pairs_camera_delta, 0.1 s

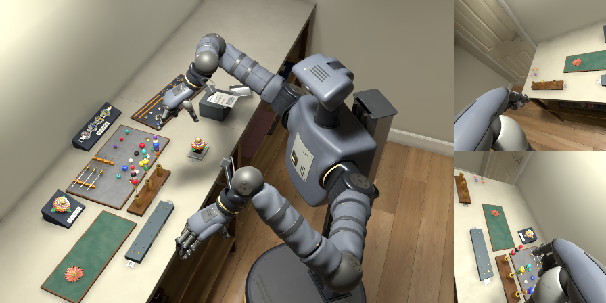R -156 -90 1626, -1 72 69, -95 21 -23, 72, tips 15 -12 123, 15 106 124, 6 44 74, -10 40 66, -22 39 60. L -59 223 1279, 0 72 69, 95 -22 23, 96, tips 15 12 123, 21 -106 124, 4 -106 125, -13 -107 122, -28 -104 102. Base. Camera 1420, 1 -72 -69

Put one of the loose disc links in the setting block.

R: position x=+1 y=+0 z=-1 rotation rx=+0.1 ry=+0.0 rz=+0.1 grip=-1 thumb thumb_x=+0 thumb_y=+0 thumb_z=+0 index index_x=+0 index_y=+0 index_z=+0 middle middle_x=+0 middle_y=+0 middle_z=+0 ring ring_x=+0 ring_y=+0 ring_z=+0 little little_x=+0 little_y=+0 little_z=+0 | L: position x=+2 y=+0 z=-1 rotation rx=+0.1 ry=-0.1 rz=+0.1 | base forward=+7 left=+0 turn_left=-2.1
